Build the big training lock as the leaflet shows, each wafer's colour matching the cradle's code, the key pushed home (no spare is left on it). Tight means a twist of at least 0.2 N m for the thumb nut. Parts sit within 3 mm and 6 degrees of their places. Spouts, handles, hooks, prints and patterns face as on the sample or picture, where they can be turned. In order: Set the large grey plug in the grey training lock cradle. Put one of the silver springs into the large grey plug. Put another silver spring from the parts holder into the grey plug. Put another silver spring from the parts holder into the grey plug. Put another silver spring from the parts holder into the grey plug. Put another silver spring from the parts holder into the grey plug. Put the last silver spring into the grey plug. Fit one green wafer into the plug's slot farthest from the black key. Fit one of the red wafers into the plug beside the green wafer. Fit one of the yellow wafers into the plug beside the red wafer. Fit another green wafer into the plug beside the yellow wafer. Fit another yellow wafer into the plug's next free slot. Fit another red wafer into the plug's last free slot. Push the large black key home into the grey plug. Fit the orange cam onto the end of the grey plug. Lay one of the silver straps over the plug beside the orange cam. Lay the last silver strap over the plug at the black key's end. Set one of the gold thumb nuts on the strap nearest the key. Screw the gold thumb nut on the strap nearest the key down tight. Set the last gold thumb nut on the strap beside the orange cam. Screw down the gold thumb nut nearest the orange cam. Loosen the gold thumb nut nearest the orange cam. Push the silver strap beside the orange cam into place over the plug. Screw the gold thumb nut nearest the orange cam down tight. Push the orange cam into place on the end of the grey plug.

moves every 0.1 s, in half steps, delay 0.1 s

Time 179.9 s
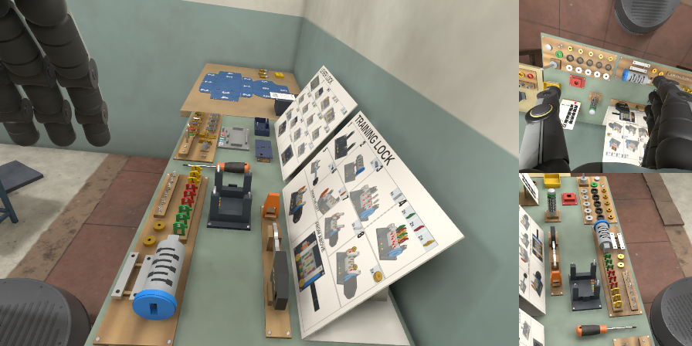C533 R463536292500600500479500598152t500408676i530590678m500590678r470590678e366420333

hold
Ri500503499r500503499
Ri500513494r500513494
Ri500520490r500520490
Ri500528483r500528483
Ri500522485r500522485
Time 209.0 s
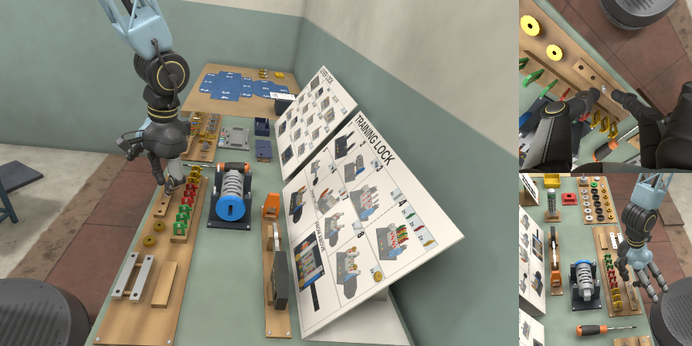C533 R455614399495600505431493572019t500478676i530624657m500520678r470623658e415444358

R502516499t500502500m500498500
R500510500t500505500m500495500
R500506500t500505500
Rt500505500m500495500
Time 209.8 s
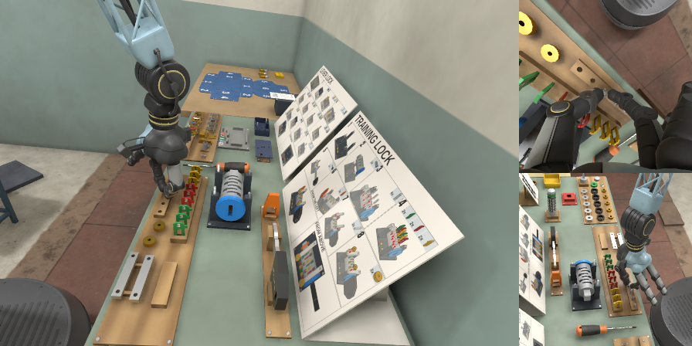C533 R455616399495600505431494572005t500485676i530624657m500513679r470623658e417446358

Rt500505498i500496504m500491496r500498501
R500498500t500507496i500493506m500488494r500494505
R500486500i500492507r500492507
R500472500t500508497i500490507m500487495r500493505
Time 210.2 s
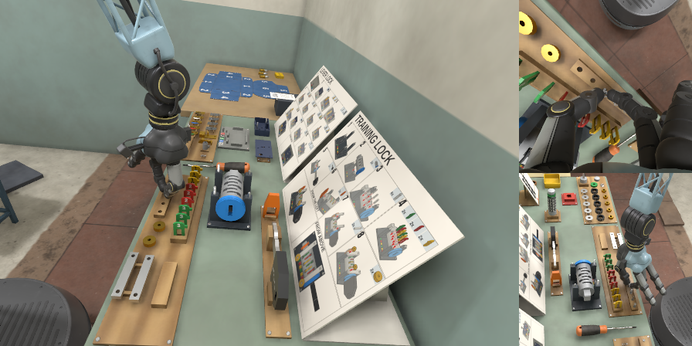C533 R455615399495600505431494572003t500486676i530617664m500512678r470615665e416445358

R500468500t500508497i500493505r500494504
R503470501500502500500i500494504m500488495r500495503
R518474500500506500500i500492505r500493504
R538476495500508500500r500493504
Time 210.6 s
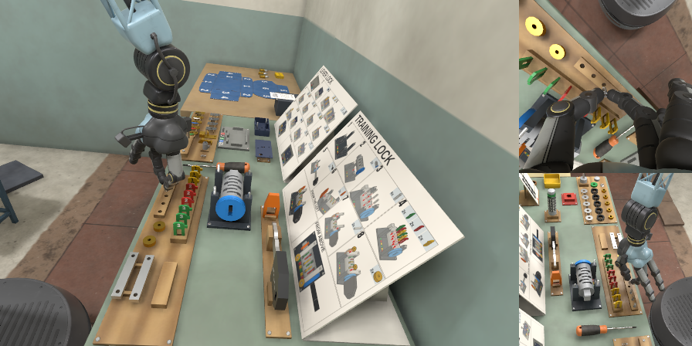C533 R457609399496600505432494573003t500486676i530608670m500512678r470608670e412442356

R564474493500512500500i500494504r500493504
R584470491500514500500i500495503r500493503
R595466490500516500500
R596466489500516500500i500499500r500495502
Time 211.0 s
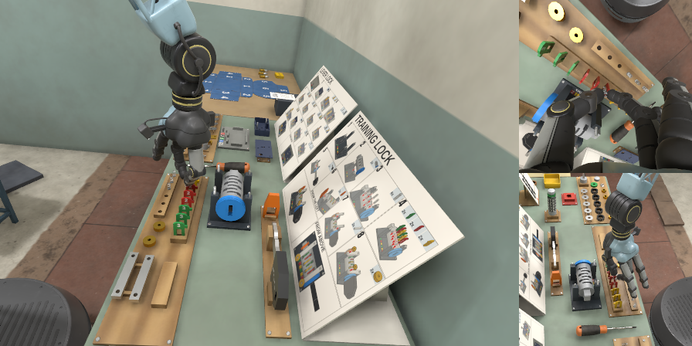C533 R474602397496600505440494580003t500486676i530601674m500512678r470599674e414444353

R596466489500516500500i500499500r500496502
R595466490500516500500
R584472491499514498500i500497501
R571478494501512497500
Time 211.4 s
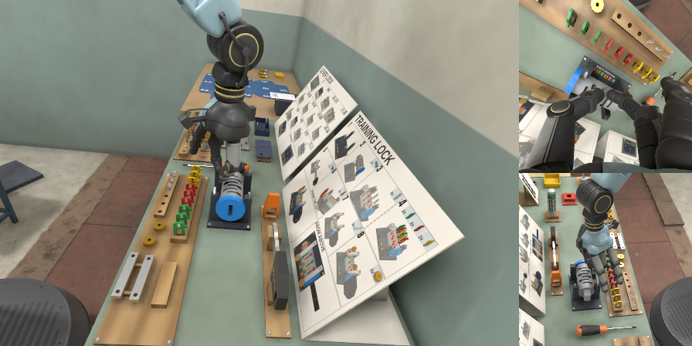C533 R494595395496600505450494586003t500486676i530600674m500512678r470595676e420449352

R546492498501510497500i500496502
R525508496499506498500
R511520499
R503526501500502500500
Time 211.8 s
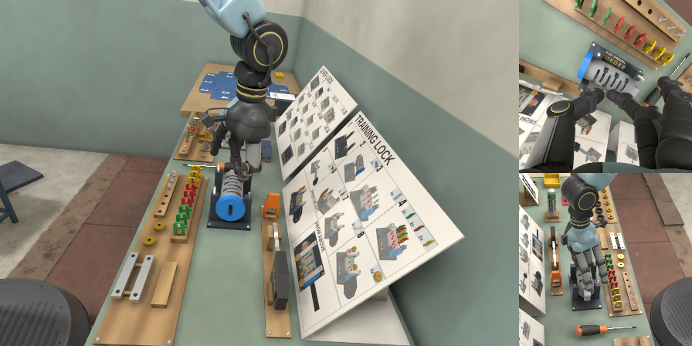C533 R501596395497600505454494589003t500486676i530596676m500512678r470595676e423453352

hold
R498504501
hold
hold
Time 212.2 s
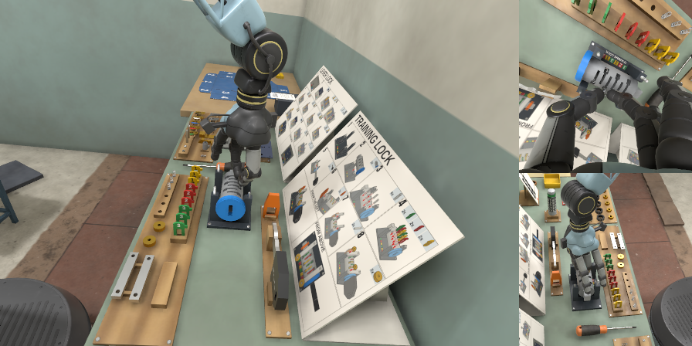C533 R501598395497600506455494589003t500486676i530596676m500512678r470595676e424454352

hold
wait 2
R500502500
R499506498t500506498i500499500m500491497
R499508498t500502499m500497499
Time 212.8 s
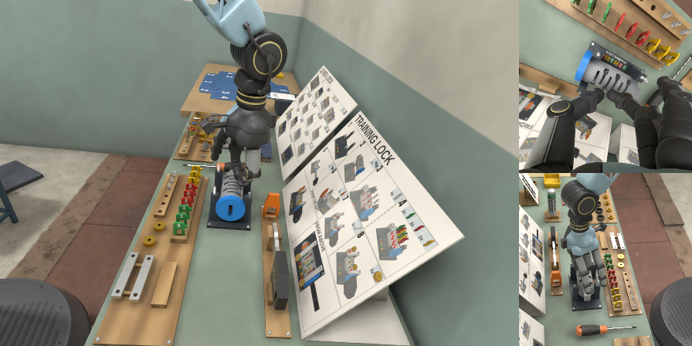C533 R501599395497600506455494589003t500486676i530595676m500512678r470595676e424454352

R500510500t500499500i500501500m500501500
R500508500i500501500
R500506500t500499500
Rt500499500m500501500
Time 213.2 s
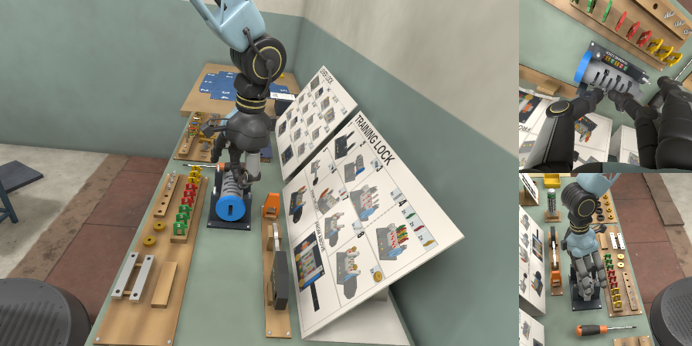C533 R501601395497600506455494589007t500484676i530596676m500514678r470595676e425455352

Rt500497500m500503500
Rt500495500i500509495m500505500r500510495
Ri500516491r500519490
Ri500520487m500502500r500523486
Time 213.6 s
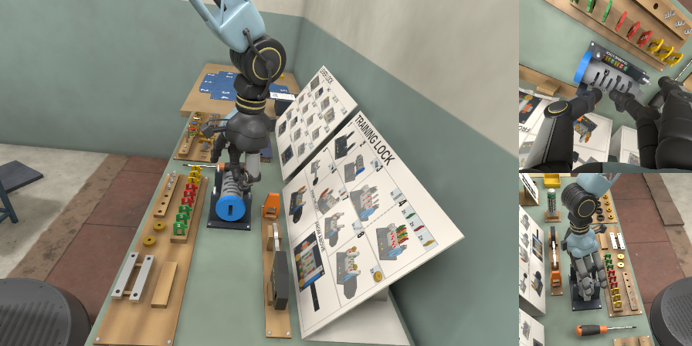C533 R501601395497600506455494589014t500480676i530604672m500518678r470604672e425455352

R498492501t500499500i500518487r500515490
R494482501i500513490r500507494
R476484506500496500500t500499500i500508493m500502500r500505496
R456494512500492500500i500504496r500505496
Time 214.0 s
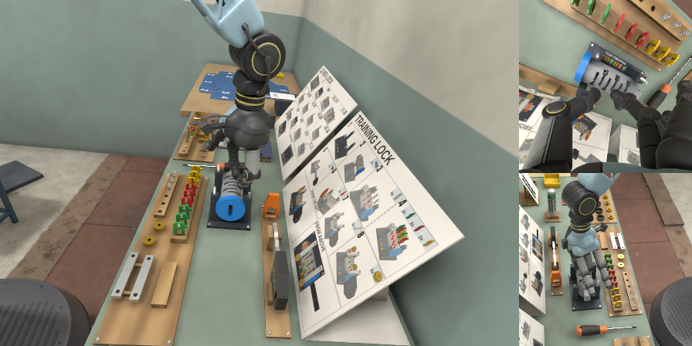C533 R498598395497600506454494589016t500479676i530622659m500519678r470617663e423452352

R434502517500490500500i500502498r500508493
R415506523500486500500i500502499r500505495
R405506526500484500500
R402506525500486500500
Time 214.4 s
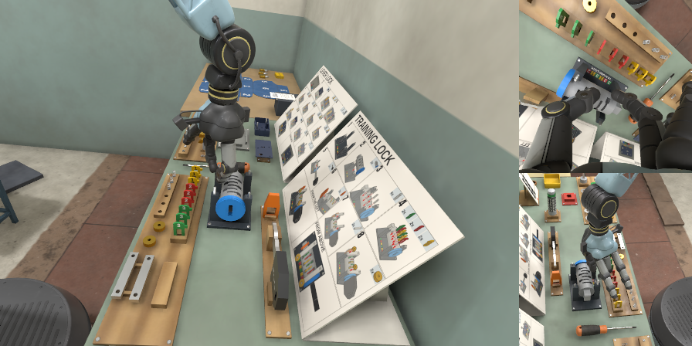C533 R481599400497600505445494584019t500478676i530625656m500520678r470624658e416445354

R402506525500486500500
R403506527501484502500
R415510523501486502500
R432516518499488503500
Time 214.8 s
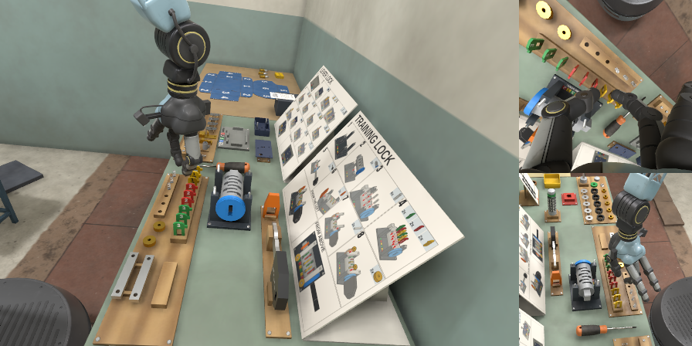C533 R461601405497600505437494577019t500478676i530625657m500520678r470624657e409439357

R458534511499488503500
R482550505501490502500
R496548500500494500500
R497534499500496500500
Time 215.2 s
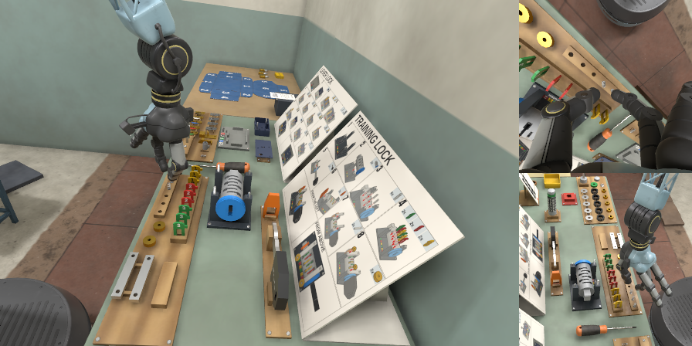C533 R455610407496600504431494572019t500478676i530625657m500520678r470624657e413443361

R498516501
R502506499
hold
hold
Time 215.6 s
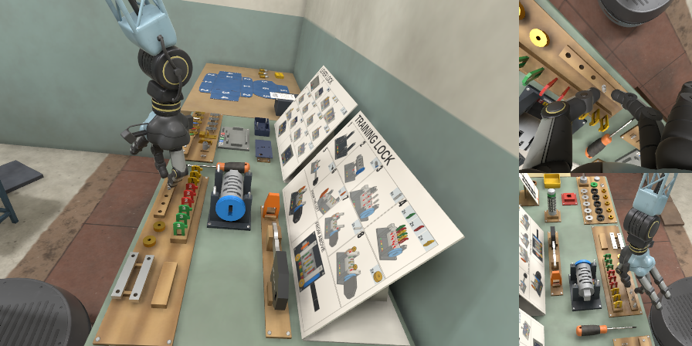C533 R455612407496600505431494572019t500478676i530625657m500520678r470624657e415444361

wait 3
R500508500
R500518500
R500520500
R500516500t500503500m500497500
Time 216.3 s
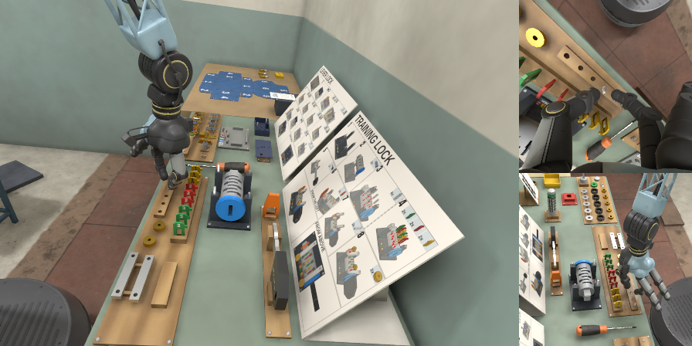C533 R455615407496600504431494572019t500478676i530625657m500520678r470624657e416446362

R500510500t500506500m500494500
R500506500
Rt500506500m500494500
Rt500506500m500494500
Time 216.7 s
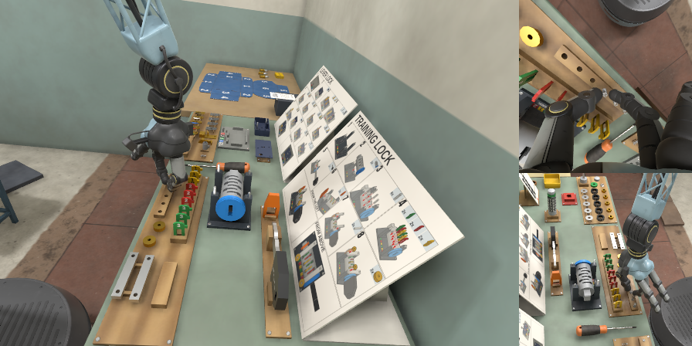C533 R455617407496600505431494572008t500484676i530625657m500515679r470624657e417447363

Rt500506500m500494500
Rt500502499m500496498r500500501
Rt500504497i500498502m500491495r500496503
Rt500507496i500493506m500487493r500493506
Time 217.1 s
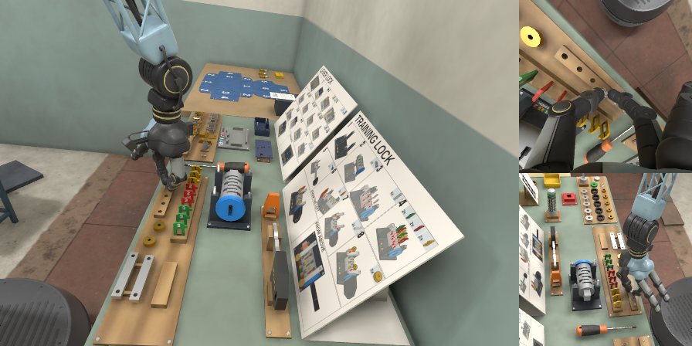C533 R455616407496600505431494572004t500485676i530624657m500513679r470624657e417447363

R500498500t500508496i500491508r500493506
R500486500i500491507r500492506
R500472500i500492506r500492506e480482497
R499468498500506500500i500493505r500492506
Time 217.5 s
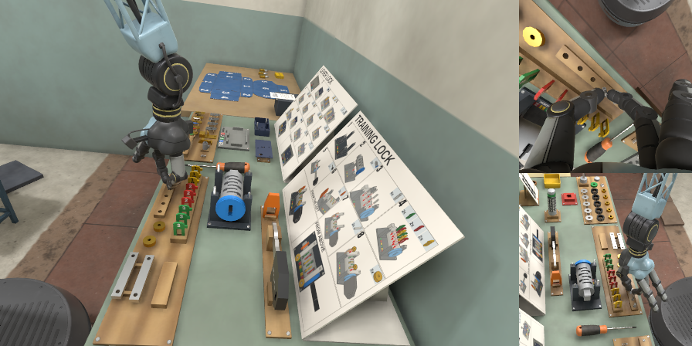C533 R455614407496600505431494572003t500486676i530611668m500512678r470614665e415445362

R502470499500512500500r500492505
R510468497500520500500r500492505
R521464493500530500500i500501499r500492505
R546466489500540500500r500492505
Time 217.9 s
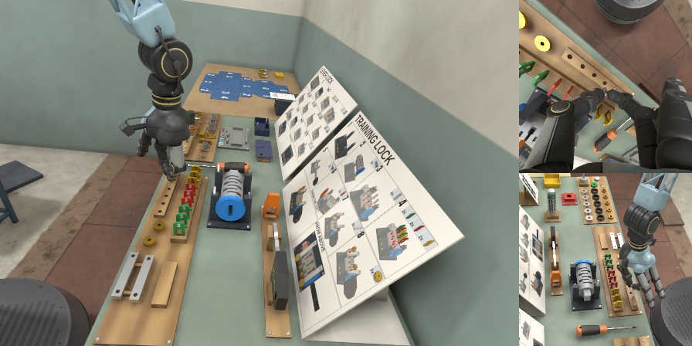C533 R457606406497600505442494582003t500486676i530606672m500512678r470605671e410440361

R570474483501548502500r500492504
R586478479501556502500
R592476478500560500500
R592474478499558498500m500488495r500497501
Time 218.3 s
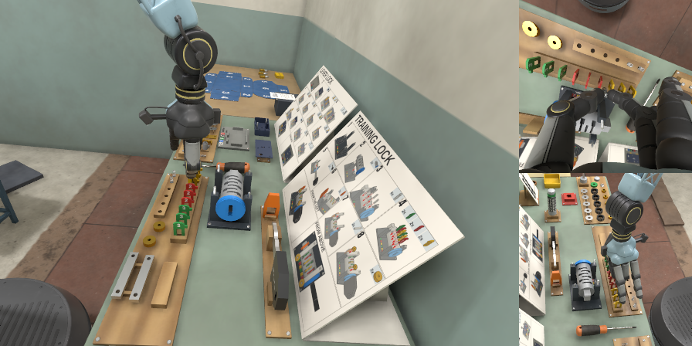C533 R475601402498600506480493598003t500486675i530603673m500512678r470597675e412442361

R588476478499554498500
R572482482500544500500
R551488489500532500500
R528502494499518498500
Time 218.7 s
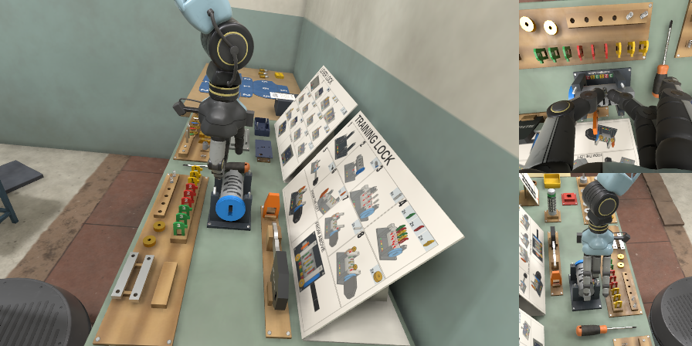C533 R491597398500600506514494599003t500486675i530603673m500512678r470595676e415445363

R512512498501508497500
R504510498
hold
R500500500
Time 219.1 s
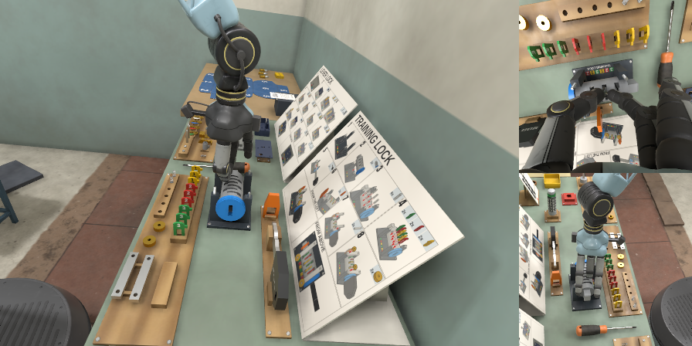C533 R492598398501600507518493598003t500486675i530603673m500513678r470595676e417446363

hold
hold
hold
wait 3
R500502500
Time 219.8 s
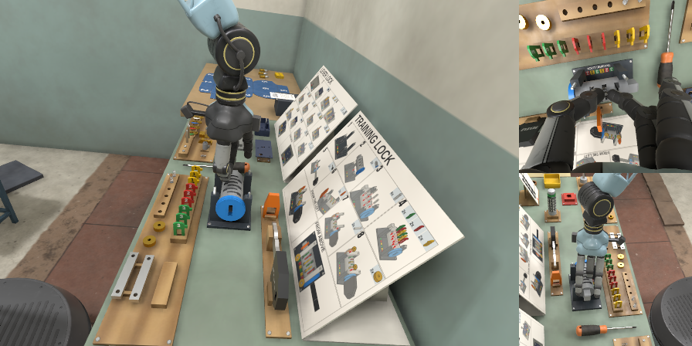C533 R492598398501600507517493598003t500486675i530603673m500513678r470595676e417446363

R502504499t500505498i500504498m500491496
R502508499t500502499i500501499m500497499
R500508500t500499500i500499500m500501500
R500508500i500499501
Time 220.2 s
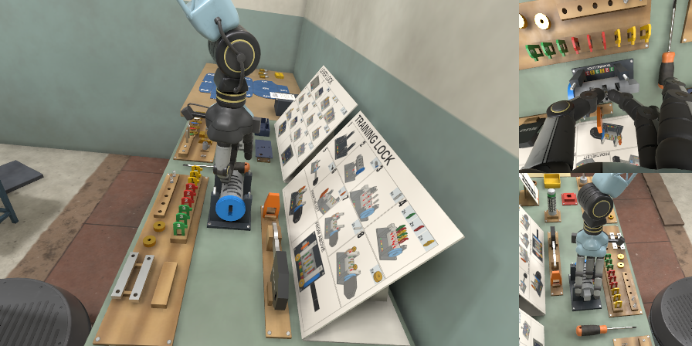C533 R493600398501600507517493598005t500486675i530603673m500514678r470595676e417447363

Rt500499500i500496502
R500502500t500499500m500500499
Rt500496500i500501500m500503500r500504498
Rt500495500i500502499m500505500
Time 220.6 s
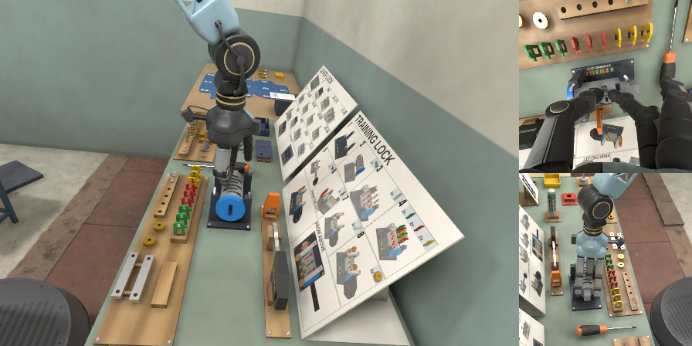C533 R493601398501600507517493598008t500484676i530601675m500515678r470595676e418447363

Ri500504498m500504500r500507497
R500498500i500514491m500502500r500514492
R500488500i500513491r500516490
R498474501500496500500t500498500i500516488m500501500r500516489
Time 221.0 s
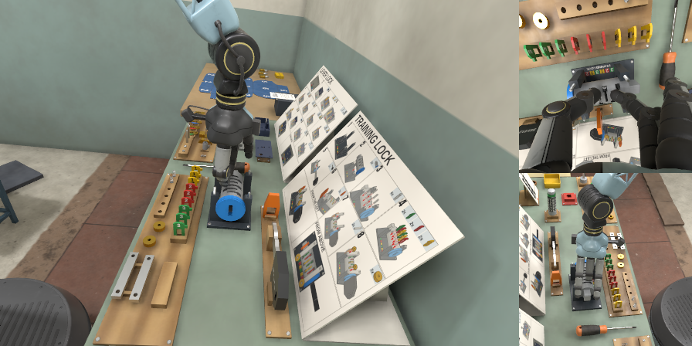C533 R493600398501600507517493598016t500480676i530612668m500519678r470608669e417447363

R496464502500488500500r500512491
R492462502498478501500r500509494
R475480509498472501500t500499500i500505496m500501500r500506496
R455504522500468500500i500504496r500504497
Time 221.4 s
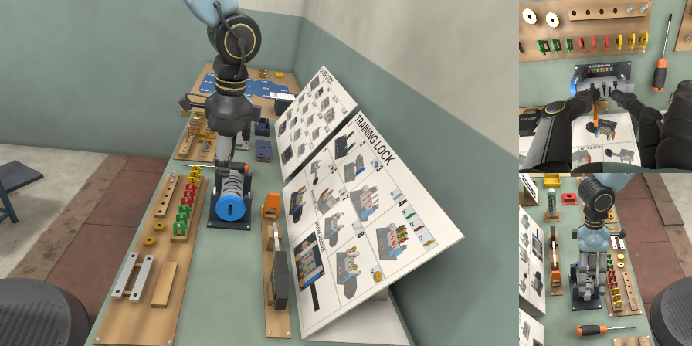C533 R490593399500600506503494600018t500478676i530622660m500520678r470623659e413443361

R434524529500460500500r500502498
R421532535500452500500
R412536538500448500500r500502498
R410536539500446500500r500503497
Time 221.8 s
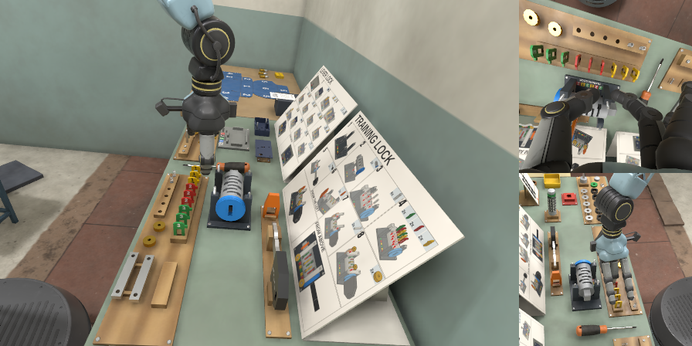C533 R471600407498600506464494593019t500478676i530624657m500520678r470622659e411442362

R413534537501448502500
R423532534501454502500
R442530527500462500500r500504496
R461528516498472501500
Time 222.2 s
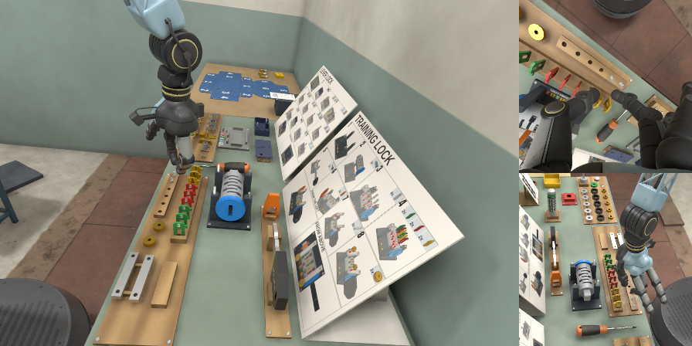C533 R457607413497600505437494578019t500478676i530624657m500520678r470622660e412442365

R481528508501484502500
R495528503501492502500
R500518500500496500500
hold
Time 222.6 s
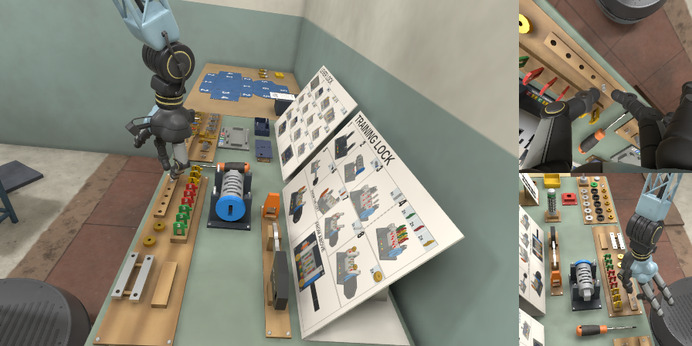C533 R455612414496600505431494572019t500478676i530624657m500520678r470622659e415445366

hold
hold
hold
hold
hold
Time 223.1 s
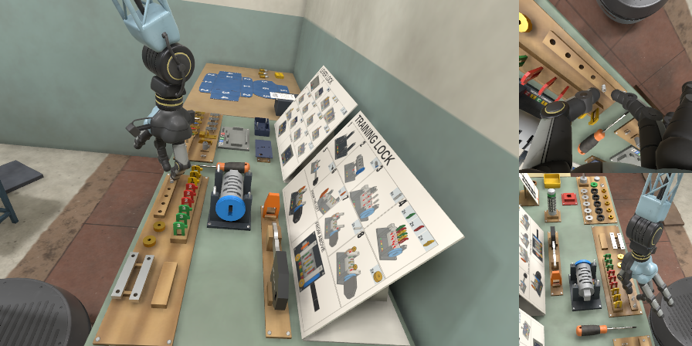C533 R455612414496600505431494572019t500478676i530624657m500520678r470622659e415445366

R500510500
R500518500
R502520499
R501518497t500502500m500498500r500503497
R499512498t500505500m500495500
